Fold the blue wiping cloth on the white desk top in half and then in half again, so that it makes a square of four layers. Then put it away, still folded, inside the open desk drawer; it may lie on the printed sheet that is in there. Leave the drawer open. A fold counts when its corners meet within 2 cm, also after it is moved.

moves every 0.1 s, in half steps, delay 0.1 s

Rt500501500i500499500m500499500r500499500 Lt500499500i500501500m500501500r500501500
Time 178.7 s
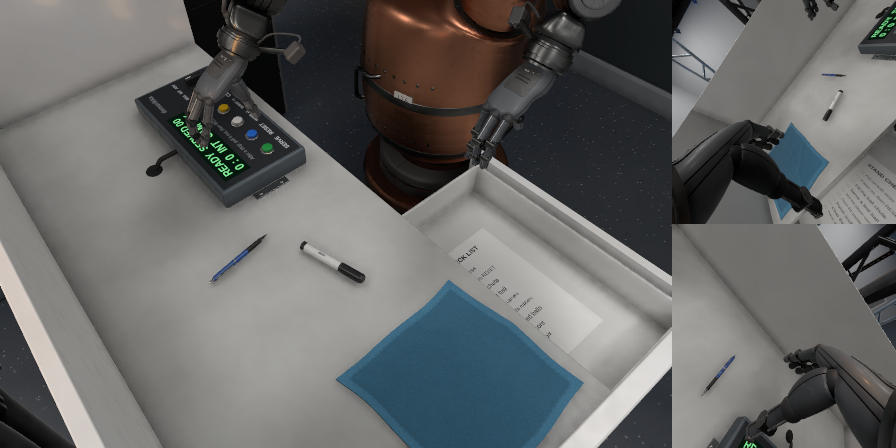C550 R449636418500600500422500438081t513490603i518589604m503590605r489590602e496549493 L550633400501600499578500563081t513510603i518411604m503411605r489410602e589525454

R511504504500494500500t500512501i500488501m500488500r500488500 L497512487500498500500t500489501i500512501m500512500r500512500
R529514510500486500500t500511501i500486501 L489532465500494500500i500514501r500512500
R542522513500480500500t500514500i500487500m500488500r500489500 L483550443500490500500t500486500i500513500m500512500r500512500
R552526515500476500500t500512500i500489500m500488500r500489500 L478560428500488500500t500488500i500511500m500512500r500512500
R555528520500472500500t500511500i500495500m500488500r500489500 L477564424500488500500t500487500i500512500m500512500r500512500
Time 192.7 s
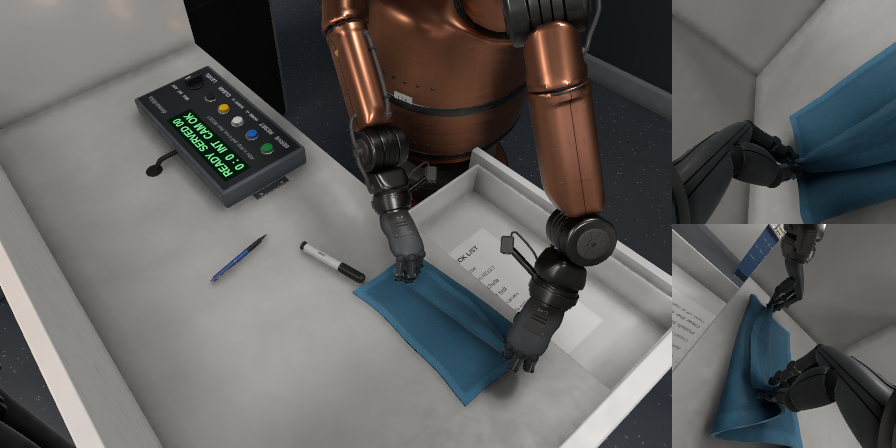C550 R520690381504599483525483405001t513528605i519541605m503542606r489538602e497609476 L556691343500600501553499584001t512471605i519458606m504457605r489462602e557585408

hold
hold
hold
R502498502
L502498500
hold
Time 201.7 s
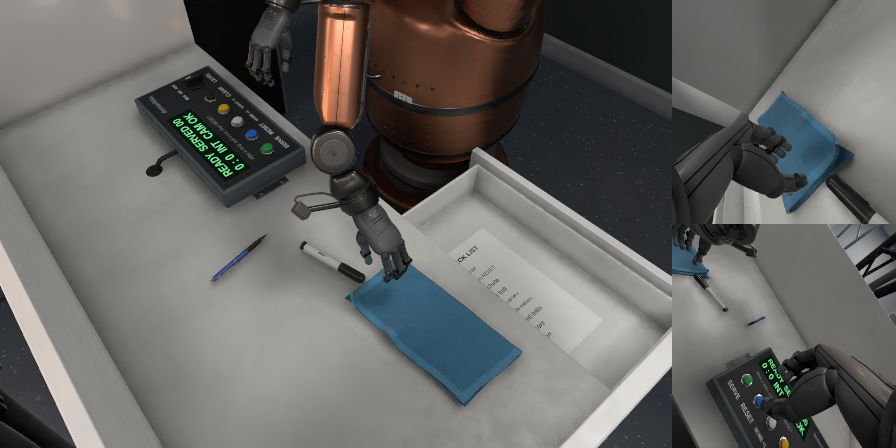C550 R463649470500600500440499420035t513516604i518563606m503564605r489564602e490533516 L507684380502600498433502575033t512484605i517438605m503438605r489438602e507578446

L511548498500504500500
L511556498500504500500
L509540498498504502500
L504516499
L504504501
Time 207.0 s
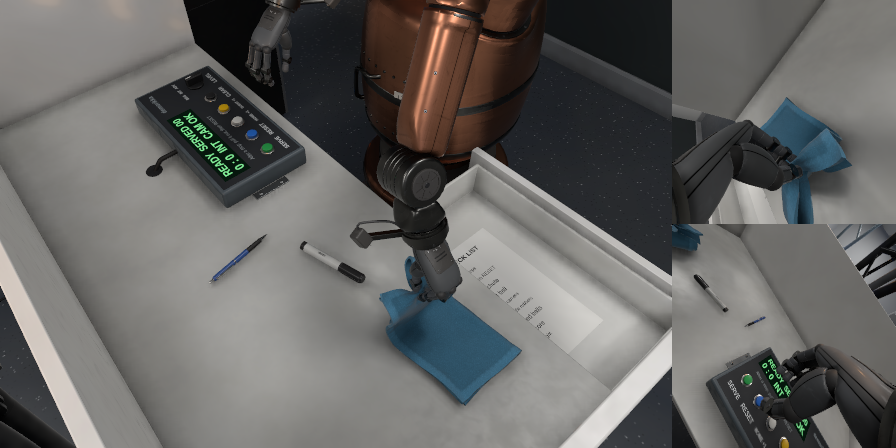C550 R463649470500600499440499420035t513516604i518563606m503564605r489564602e490533516 L526678360480595524439469573002t512473605i516458605m503460605r489461602e548572414

L546534448519500516500e592576452
L540540455517500516500e571582466
L527534469512500511500e548566484
L516522481507500508500e531548490
L508510493
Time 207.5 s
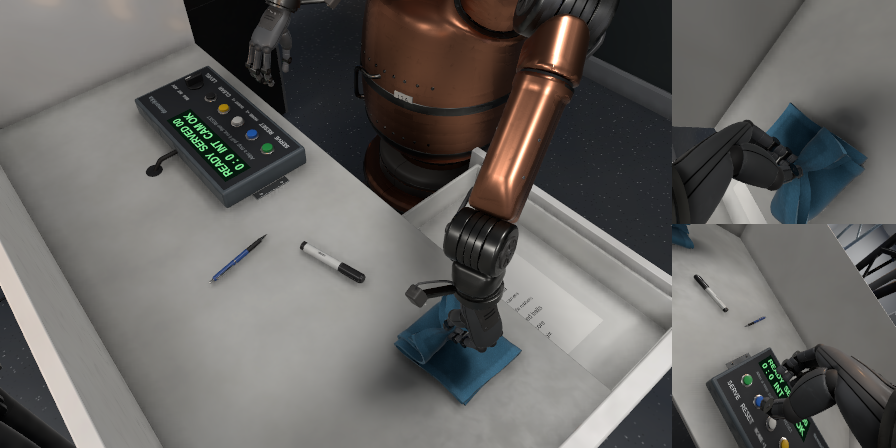C550 R463649470500600500440499420035t513516604i518563606m503564605r489564602e490533516 L536687349469587539445450567002t513473605i516459605m503460605r489461602e565590406

hold
hold
hold
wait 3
L498500500
hold
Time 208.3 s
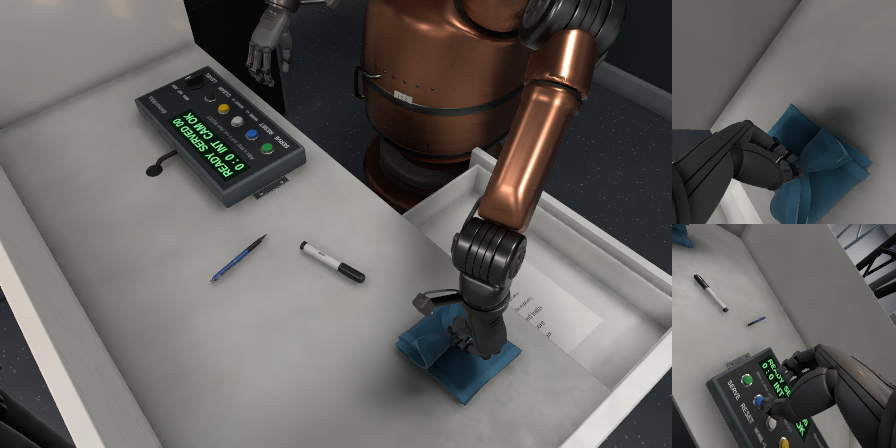C550 R463649470500600500440499420035t513516604i518563606m503564605r489564602e490533516 L536687348468587539445450567001t513473605i516459605m503460605r489461602e566590406

hold
hold
L507498497
L514498493
L516498493500498500500
L513500495
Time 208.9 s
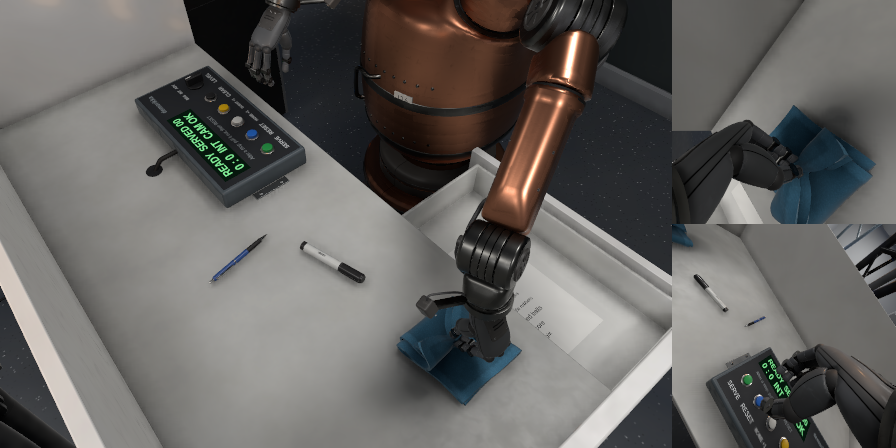C550 R463649470500600500440499420035t513516604i518563606m503564605r489564602e490533516 L538687347468587539445450566002t513473605i516459605m503460605r489461602e567591405

L509500498
hold
L500498500
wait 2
Li500514494
Lt501484495i501505498m500498499r499493502
Lt500502499i502487501m500484501r499484502
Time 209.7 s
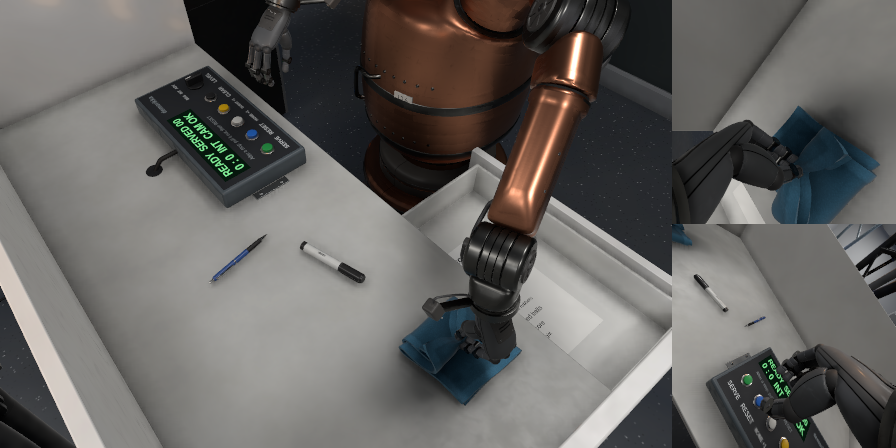C550 R463649470500600500440499420035t513516604i518563606m503564605r489564602e490533516 L539687347468587538444450566002t513473605i517459605m503460605r489461602e567591405

Lt500514499i501477501m500477500r500475501
Lt499518499i500475499m500476499r501480499
Lm500485499
Lt500507500r501492499
Li500498500
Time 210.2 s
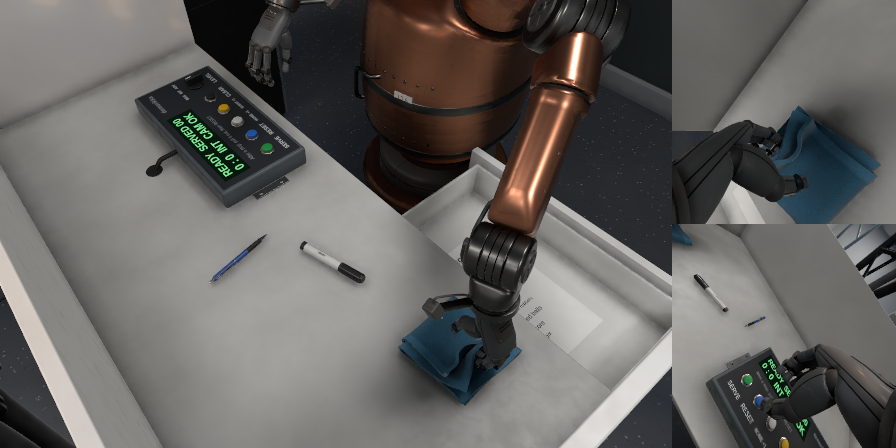C550 R463649470500600500440499420035t513516604i518563606m503564605r489564602e490533516 L539687347468587539444450566044t512489604i518433605m503433605r489435603e567591405

hold
Lt500499500
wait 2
L502498498498500500500
L508498491493500494500
L515500485486500487500
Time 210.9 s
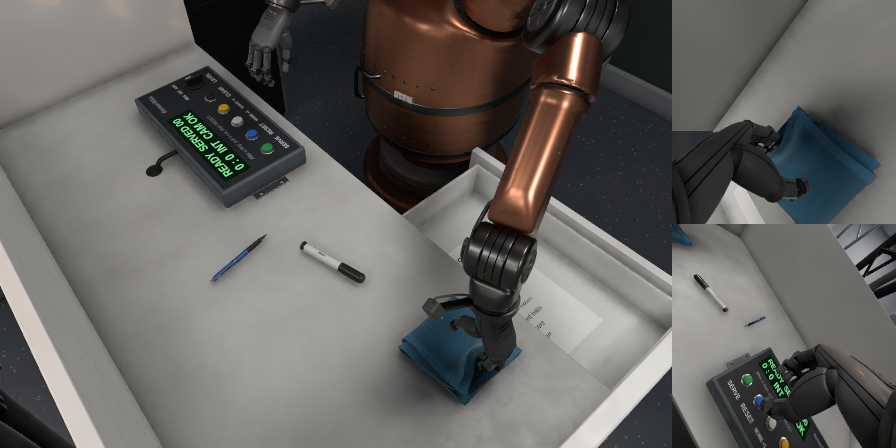C550 R463649470500600500440499420035t513516604i518563606m503564605r489564602e490533516 L540687346469588536443452567045t513489604i518432605m503432605r490431602e567591405

L519502479479500483500
L521498476477500481500
L518482475477500481500
L509466475479500481500
L498452481482500486500
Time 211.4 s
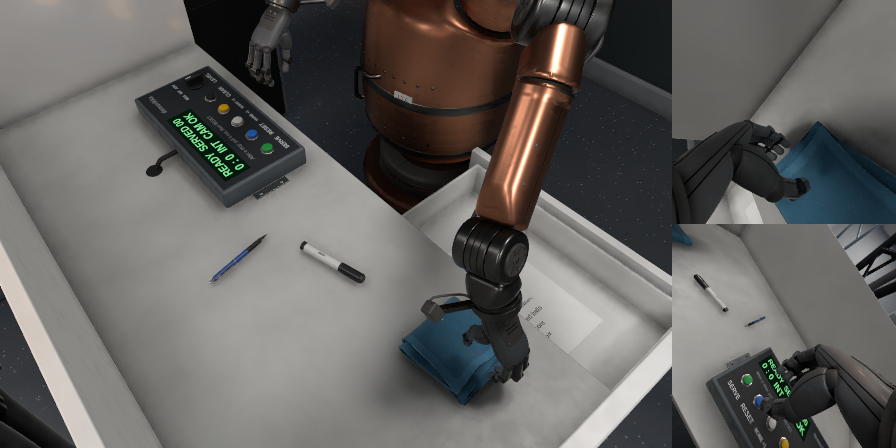C550 R463649470500600500440499420035t513516604i518563606m503564605r489564602e490533516 L545685339483597520438474574045t513489604i518432605m503432605r490431602e560586407

L489442485488500489500
L488448489491500492500
L491462494493500494500
L496480497
hold
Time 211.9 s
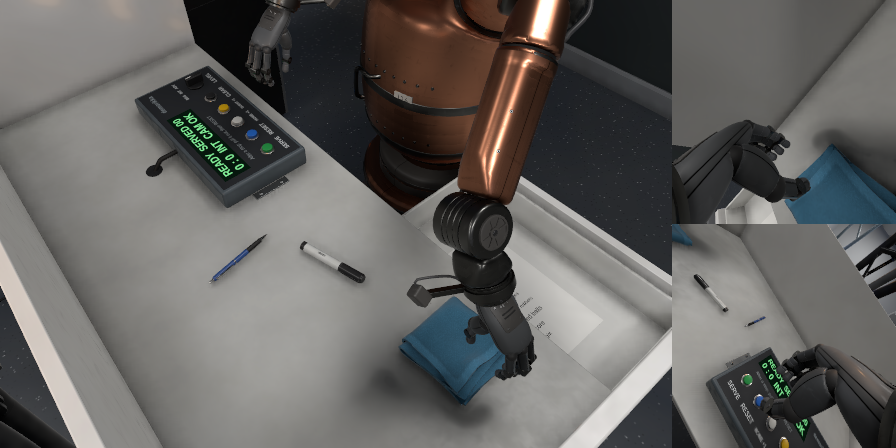C550 R463649470500600500440499420035t513516604i518563606m503564605r489564602e490533516 L543673336491599510437487576045t513489604i518432605m503432605r490431602e557578409

hold
hold
L504504509498522500500t500495500i500505500m500505500r500505500
L508510520496542499500e507466508
L513514525494556501500m500505500r500505500e506460511
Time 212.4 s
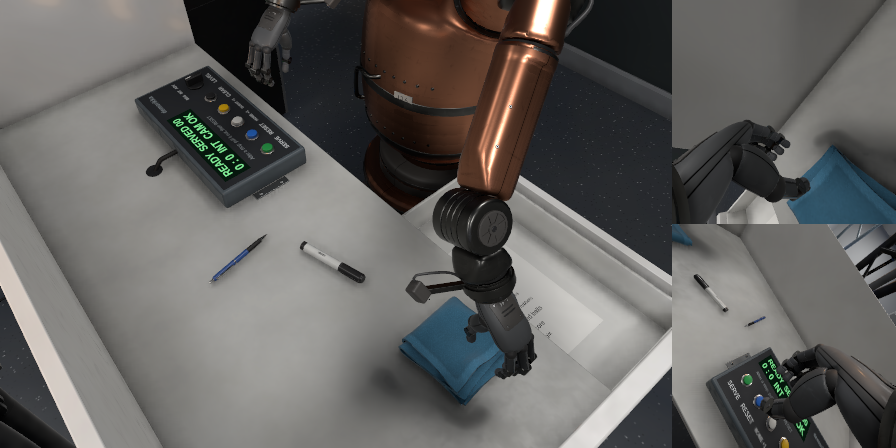C550 R463649470500600500440499420035t513516604i518563606m503564605r489564602e490533516 L543674337493599510445488583041t513487604i518434605m503434605r490434603e558575410

L513516527492562500500t500495500i500503500m500501500e504466511
L511514525494552501500t500499500i500501500m500501500e494478509
L506512520498538502500t500494499i500504499m500502499e476490509
L506514518500532502500t500501500i500499500m500501500e443502517
L507510516498530500500i500499500e424512521
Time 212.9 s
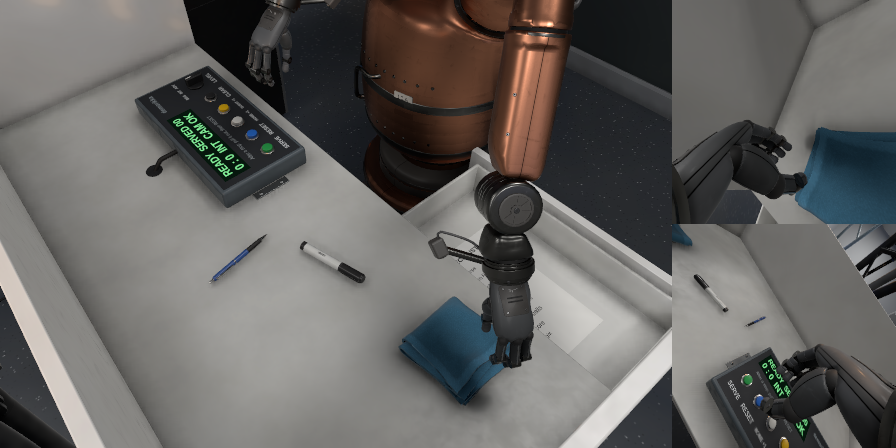C550 R463649470500600500440499420035t513516604i518563606m503564605r489564602e490533516 L546678343497600508489492599030t513481604i518439605m503438605r490437603e552570413

L507506516494538501500e435518517
L512508519492554500500e461522508
L517514524492566500500e488524498
L516518530492568500500
L513516527492560500500
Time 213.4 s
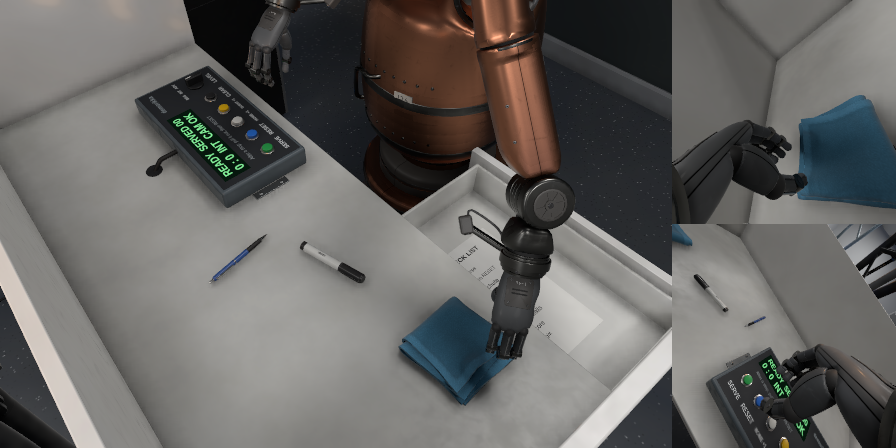C550 R463649470500600500440499420035t513516604i518563606m503564605r489564602e490533516 L550682350500600503542497591034t513484604i518437605m503438605r490437603e543576414

L508512522496548501500
L507508514498530502500
L503502507498512502500
L502500502500502500500
hold
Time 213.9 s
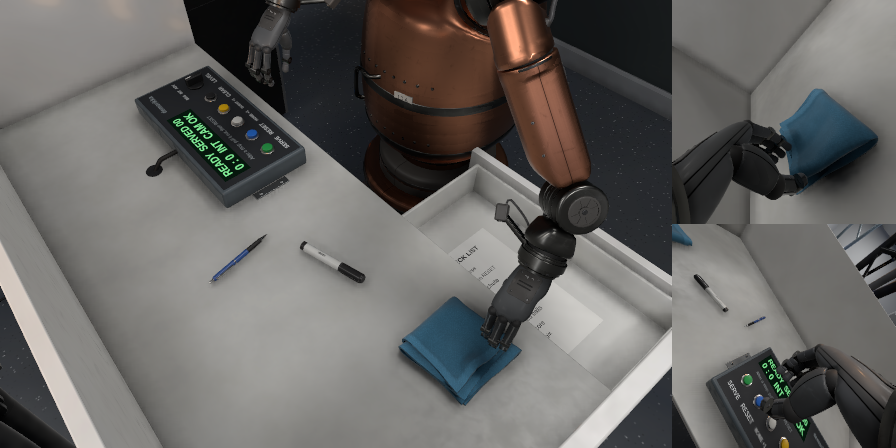C550 R463649470500600500440499420035t513516604i518563606m503564605r489564602e490533516 L551684353500600500563500578034t513484604i518437605m503438605r490437603e546579413

hold
L500512498502502498500
L498534498509504494500
L498544498512504490500
L500538498510504492500
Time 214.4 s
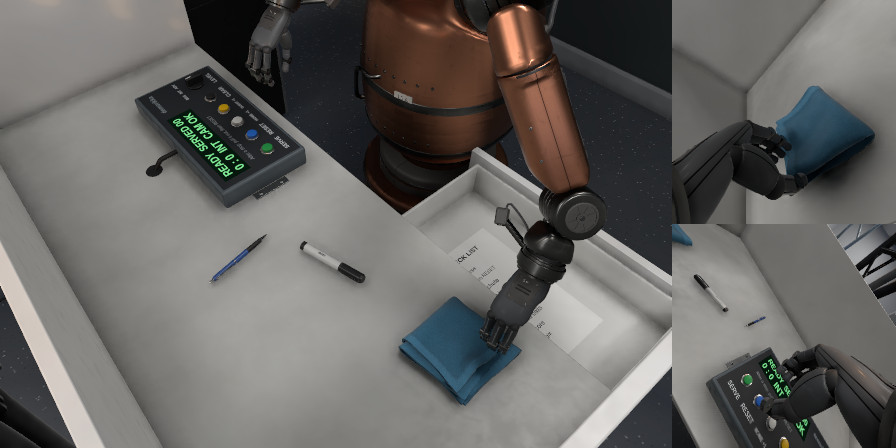C550 R463649470500600500440499420035t513516604i518563606m503564605r489564602e490533516 L551688353503600505564494576034t513484604i518437605m503438605r490437603e546584411

L500524498505502495500
L500510500
L500504500
hold
hold
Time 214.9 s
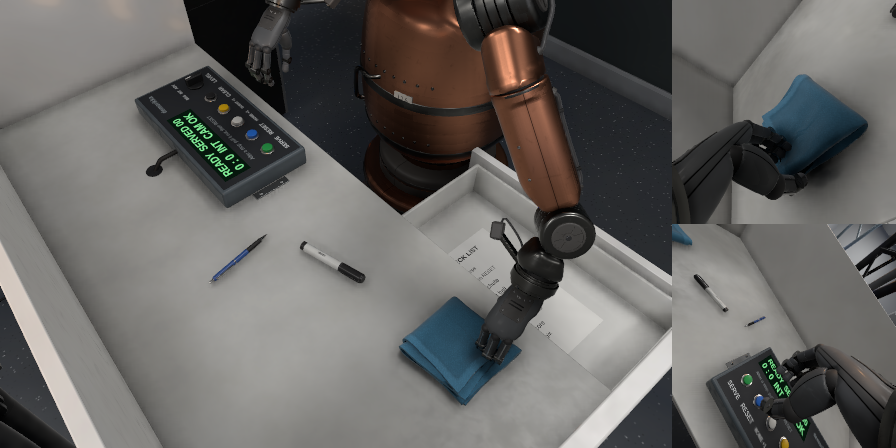C550 R463649470500600499440499420035t513516604i518563606m503564605r489564602e490533516 L551693353507599508565490575034t513484604i518437605m503438605r490437603e546587411

Lm500499501
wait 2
L498500500t500496500i500504500m500505500r500506500
L496500497
L497500495t500496500i500505500m500505500r500506500
L497502495t500496500i500504500m500505500r500506500
L496502497i500504500m500505500r500506500
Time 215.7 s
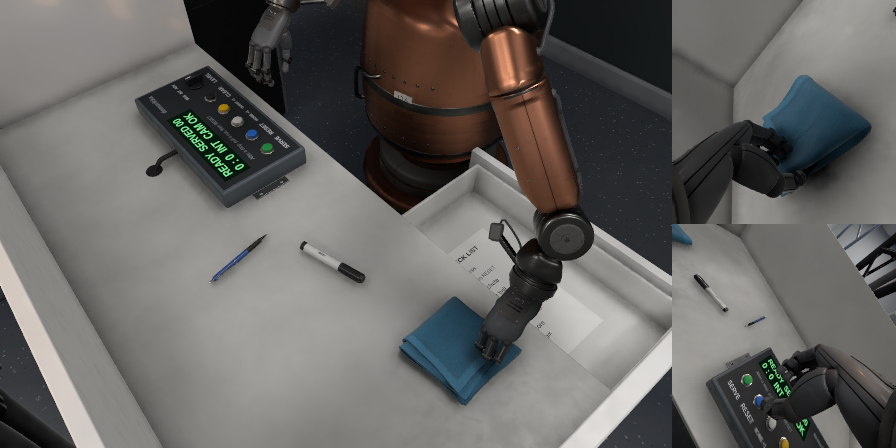C550 R463649470500600500440499420035t513516604i518563606m503564605r489564602e490533516 L551693352507599508565490575025t513480604i518442605m503443605r490443603e545587411

L496500497t500496500i500504500m500505500r500506500
L497500495t500496500i500504500m500505500r500506500
L497500495t500496500i500504500m500505500r500506500
L497502495t500496500i500504500m500505500r500506499
L496502497t500496500i500504500m500505500r500506499
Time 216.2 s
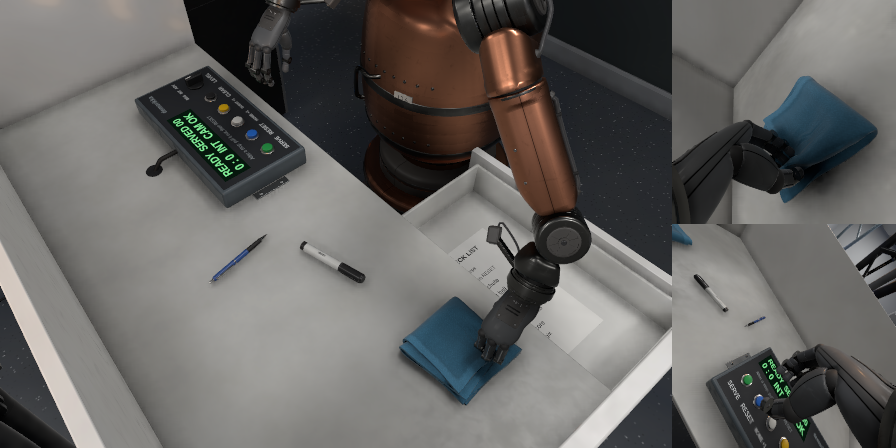C550 R463649470500600500440499420035t513516604i518563606m503564605r489564602e490533516 L549693350507599508565490575012t513474604i518449605m503451605r490454602e545588411

L498500498t500495500i500504500m500505500r500506500
L498500498t500495500i500504500m500505500r500505500
Lt500495500i500504500m500506500r500505500
Lt500494499i500505500m500506499
Lt500493499i500505500m500507499
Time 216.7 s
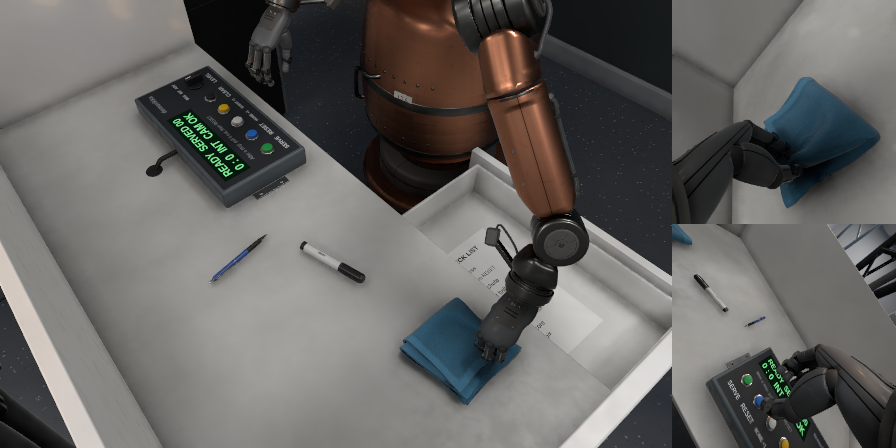C550 R463649470500600500440499420035t513516604i518563606m503564605r489564602e490533516 L549693350507599508565490575004t513472605i518454606m503456606r489461602e545588411

Lt500497499i500506499
Li500507498m501502499
Lt501490498i499505499m501504498
Lt501484495i499506497m501505497
L500498500t502479493i498509496m501507496
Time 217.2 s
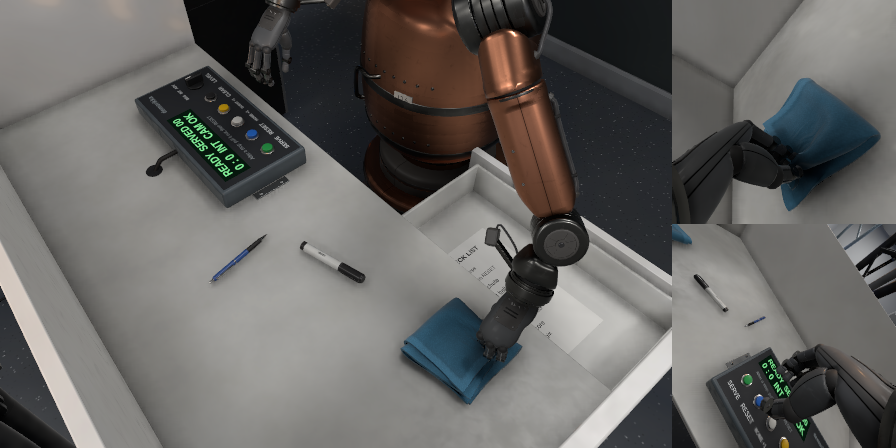C550 R463649470500600500440499420035t513516604i518563606m503564605r489564602e490533516 L549693350507599508565490575002t512473606i518457606m503458606r490462602e545588411

L500490500t502479493i499509496
L500480500
L503474496
L506472493
L512488490
